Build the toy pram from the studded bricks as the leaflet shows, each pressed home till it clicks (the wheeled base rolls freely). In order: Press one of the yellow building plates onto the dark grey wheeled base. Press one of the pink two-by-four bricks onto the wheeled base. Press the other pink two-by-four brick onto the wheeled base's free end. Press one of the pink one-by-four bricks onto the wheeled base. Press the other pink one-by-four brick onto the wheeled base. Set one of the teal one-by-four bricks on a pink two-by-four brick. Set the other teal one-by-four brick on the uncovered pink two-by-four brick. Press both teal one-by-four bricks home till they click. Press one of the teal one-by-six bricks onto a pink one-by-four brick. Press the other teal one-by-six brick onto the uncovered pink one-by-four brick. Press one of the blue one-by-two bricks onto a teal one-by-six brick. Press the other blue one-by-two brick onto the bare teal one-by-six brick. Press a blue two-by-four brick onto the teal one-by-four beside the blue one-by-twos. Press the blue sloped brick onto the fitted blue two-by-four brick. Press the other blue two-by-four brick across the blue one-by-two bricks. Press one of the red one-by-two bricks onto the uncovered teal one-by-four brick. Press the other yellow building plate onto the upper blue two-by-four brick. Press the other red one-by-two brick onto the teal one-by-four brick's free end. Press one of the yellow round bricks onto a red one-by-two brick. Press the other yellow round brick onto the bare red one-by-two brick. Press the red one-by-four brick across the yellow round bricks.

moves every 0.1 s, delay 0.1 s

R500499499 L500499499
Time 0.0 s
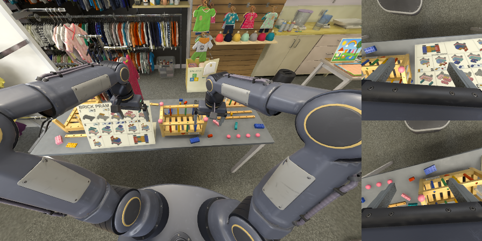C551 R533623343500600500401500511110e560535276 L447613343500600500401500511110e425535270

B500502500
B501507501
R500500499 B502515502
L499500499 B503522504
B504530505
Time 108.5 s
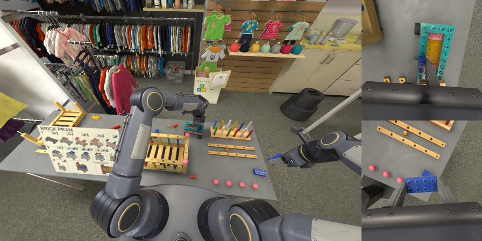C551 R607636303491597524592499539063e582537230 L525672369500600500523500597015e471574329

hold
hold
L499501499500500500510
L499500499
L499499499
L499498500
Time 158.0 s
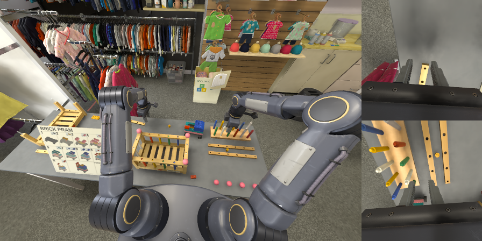C551 R570654355500600499477500403028e586551292 L439677395499600500478499403038e444573330

L501499499500500499500
B500506500
B500516500
L498500500 B500528500
B500539500
L498500499 B500548500
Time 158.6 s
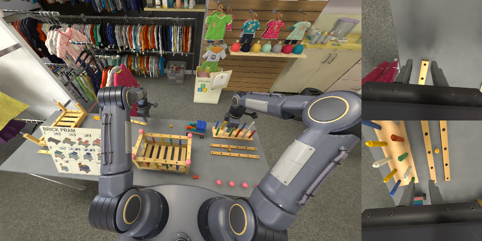C551 R569654355500600500477499403028e584551292 L439677395500600500478500403038e443573331

B500557500
B500561500
B500567500
B499570500
B499569500
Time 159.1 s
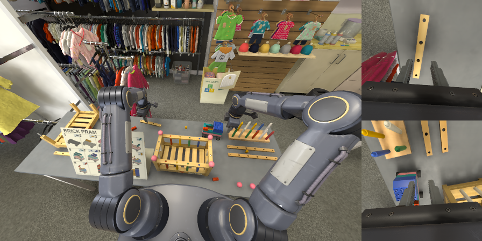C551 R570654355500600499477499403028e581551292 L439677395500600500478500403038e440573331

B500567500
B500562500
B500556500
B500550500
B500540500
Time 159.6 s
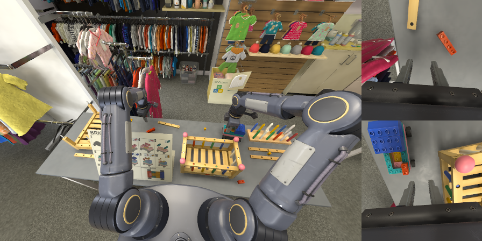C551 R570654355500600499477499403028e586551292 L440677395500600499478500403038e444573330

B500530500
B500519500
hold
hold
hold
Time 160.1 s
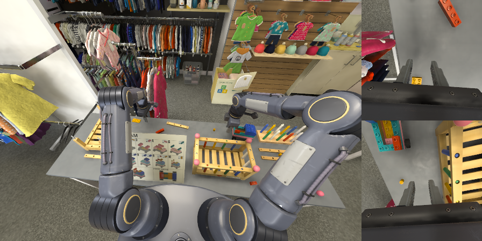C551 R571654355500600499477500403028e586551292 L440677395501600499478500403038e445573330

hold
hold
R502493493500499501500 L492500501
R506486486500498502500 L484501504
R512477475500497503500 L471503507
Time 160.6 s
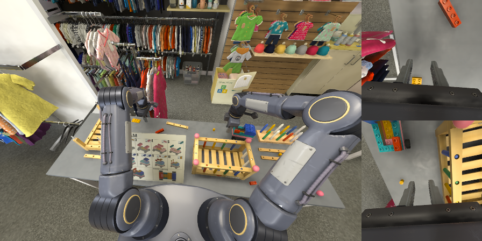C551 R570653354500600499478499402028e586551291 L439677395500600499478500403038e444573331

R516472464500496504500 L460505511
R520473454500494506500 L455507512
R522478449500493507500 L457509512
R525486445499492507500 L466508509
R526492442499492507500 L477507506
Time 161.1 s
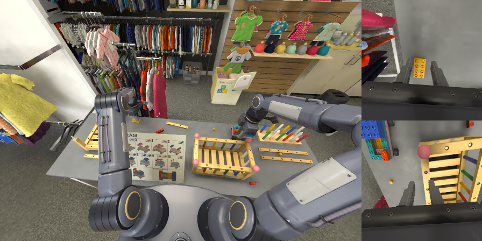C551 R579641336491600500486498401028e589542269 L420680401500600499478499403038e434584334

R527497442500492508500 L490503503
R527500442500493508500 L497501500
R525505445500493507500
R524513446501493507500
R520527456501493506500
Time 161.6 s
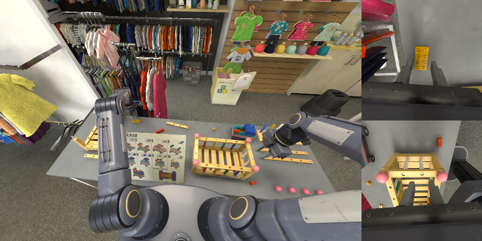C551 R592640307478598498500498400028e584536248 L413682403500600499478499403038e431589335

R515540468500495504500
R510553478500497503500
R506559485500498502500
R504558491
R503552494
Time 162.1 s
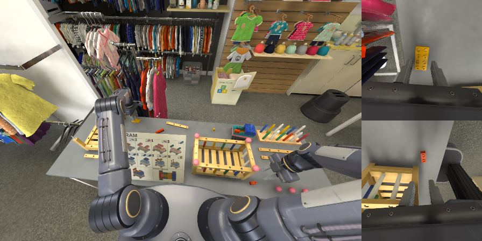C551 R599662291470595497508499400028e594541255 L413682403500600499478500403038e431589335

R501539496
R500527497 L499499499
R500512499
hold
hold
